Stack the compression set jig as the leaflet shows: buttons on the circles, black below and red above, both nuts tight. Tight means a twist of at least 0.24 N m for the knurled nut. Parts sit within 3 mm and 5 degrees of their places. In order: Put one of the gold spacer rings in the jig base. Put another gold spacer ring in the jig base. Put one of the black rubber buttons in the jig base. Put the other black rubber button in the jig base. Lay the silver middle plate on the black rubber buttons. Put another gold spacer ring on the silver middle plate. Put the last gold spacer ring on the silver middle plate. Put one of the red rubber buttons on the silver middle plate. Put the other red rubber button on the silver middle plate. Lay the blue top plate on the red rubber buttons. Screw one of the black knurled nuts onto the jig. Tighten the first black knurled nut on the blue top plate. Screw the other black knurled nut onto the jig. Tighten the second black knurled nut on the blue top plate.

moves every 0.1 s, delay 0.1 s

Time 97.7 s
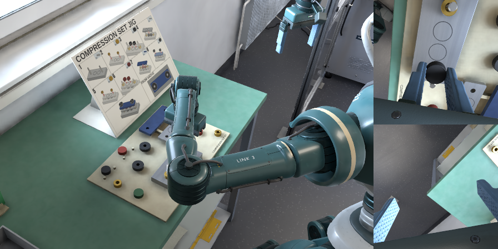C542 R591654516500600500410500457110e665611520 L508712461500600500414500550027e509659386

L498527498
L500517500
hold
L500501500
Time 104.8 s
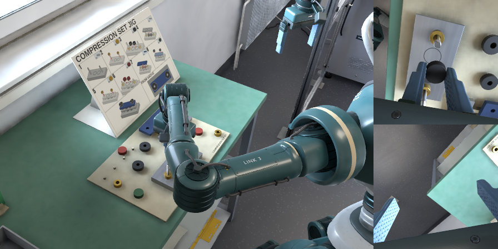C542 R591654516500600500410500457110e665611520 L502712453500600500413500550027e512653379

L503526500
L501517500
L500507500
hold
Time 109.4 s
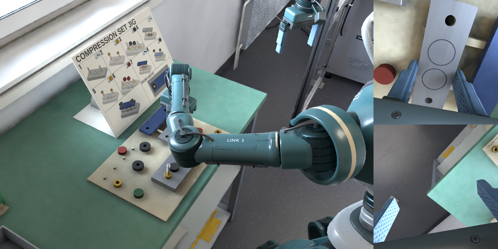C542 R591654516500600500410500457110e665611521 L504726502500600500413500549048e510675427

hold
L500486499
L500473497
L500464494
L500464489
L500468484
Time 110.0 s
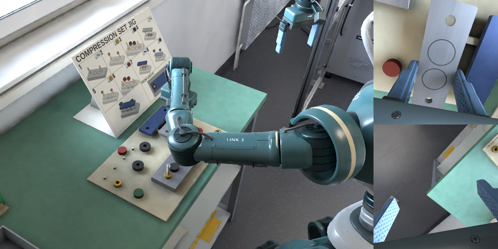C542 R591654516500600500410500457110e665611521 L504716500500600500413500549048e508671425

L501475479
L501481473500501500500
L501485466
L502490458
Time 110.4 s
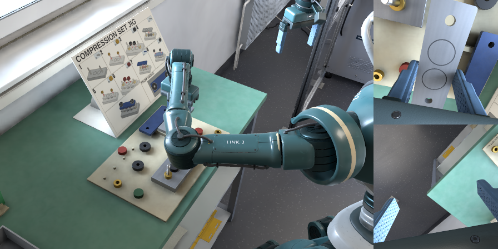C542 R590654516500600500410500457110e665611521 L504707491500600500413500550048e506667415

L502495452
L502498447
L502500446
L502503456
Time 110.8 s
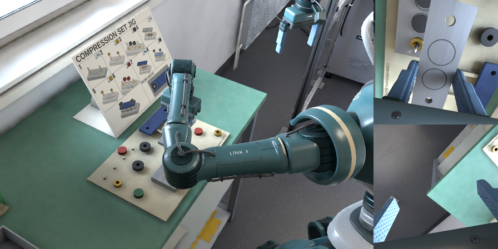C542 R590654516500600500410500457110e665611521 L505706470500600501413500550048e508661393

L502505470
L501504485
L500501494
hold
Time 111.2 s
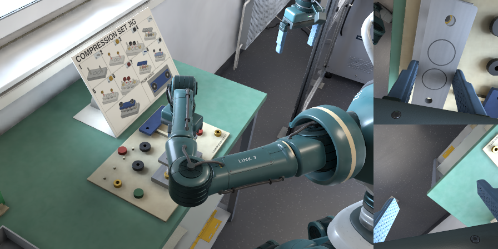C542 R590654516500600500410500457110e665611521 L506708460500600500413500550048e510656384

L500499500
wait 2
L501501500
L501505500
L501507500499499500500
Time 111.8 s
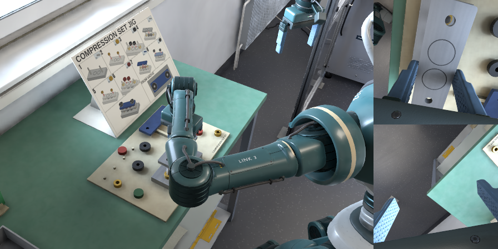C542 R590654516500600500410500457110e665611521 L506708459500600500413500550048e510656384

L500507500
L500512500
L500518499
L501520499
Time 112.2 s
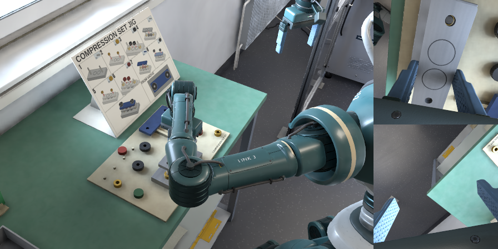C542 R590654516500600500410500457110e665611521 L506714459500600499413501549048e510657385

L500517499
L501510500
L500505500500500500514
hold
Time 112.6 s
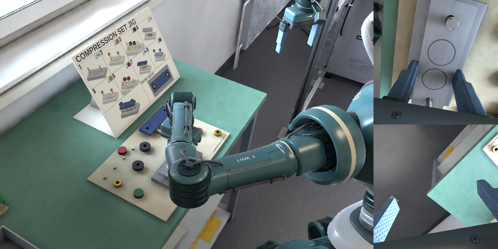C542 R590654516500600500410500457110e665611521 L506721459500600499413501549048e510658385

L500500500
hold
hold
hold
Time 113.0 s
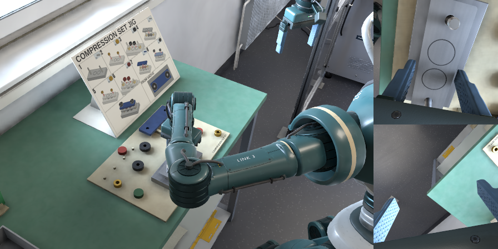C542 R591654516500600500410500457110e665611521 L506721459500600500413500549062e510658385

hold
hold
L500488500
L499475500
L496469498
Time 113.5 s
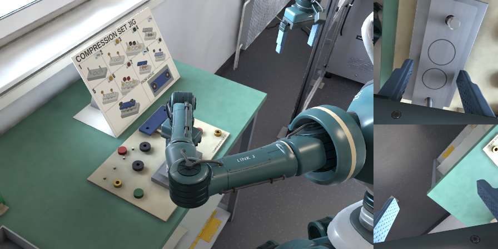C542 R590654516500600500410500457110e665611521 L506718459500600500413500549062e510657385

L491471496500500500476
L483478493
L475486490
L464494486
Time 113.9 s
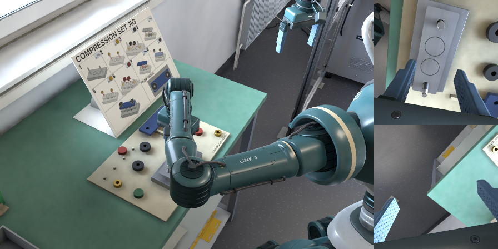C542 R591654516500600500410500457110e665611521 L501707457500600500413500549045e510655382

L456498482
L452500480
L453501480
L455504482
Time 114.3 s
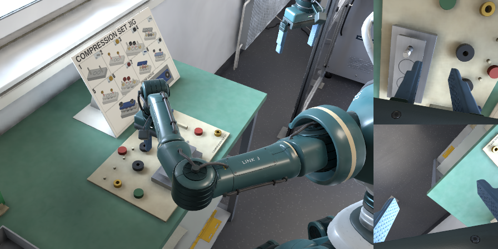C542 R591654516500600500410500457110e665611521 L483706450501600500413501549038e511654380

L459507484
L465510486500501501500
L472513488
L479517491
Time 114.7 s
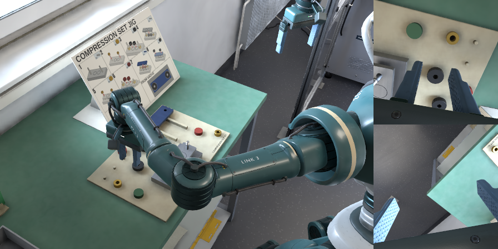C542 R591654516500600500410500457110e665611521 L467709443500600500413500550038e511655382

L484520494
L489521496
L494519498
L498512499
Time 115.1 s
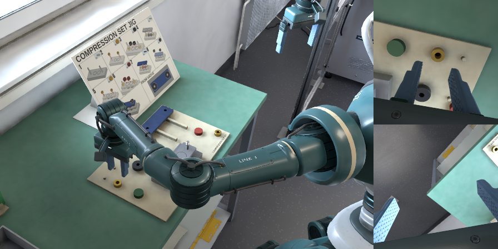C542 R591654516500600500410500457110e665611521 L461717440500600500413500550038e510657384

hold
hold
hold
L500511499
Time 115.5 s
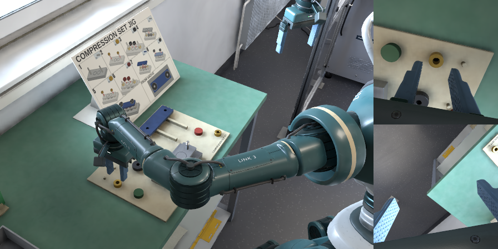C542 R591654516500600500410500457110e665611521 L461719440500600500413500550038e510657384

L499522498
L500525499
L500519500500500500476
L500511500
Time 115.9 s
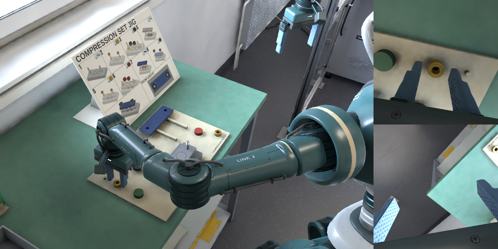C542 R590654516500600500410500457110e665611521 L461728440500600500413500550035e510659385

hold
hold
L500499500
hold
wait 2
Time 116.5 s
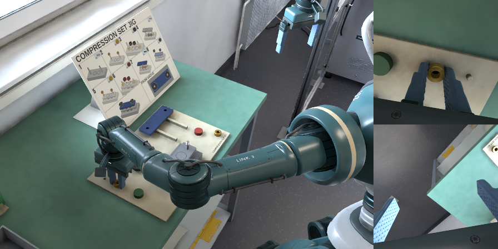C542 R591654516500600500410500457110e665611521 L461729440500600500413500550023e510659385

hold
L501486500
L501473500
L504464501
L508464501
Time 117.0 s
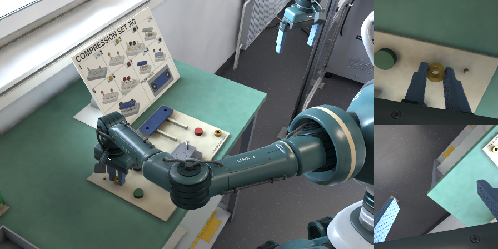C542 R591654516500600500410500457110e665611521 L461722440500600500413500550023e510657383

L512468502
L516473502
L523479503
L528484504
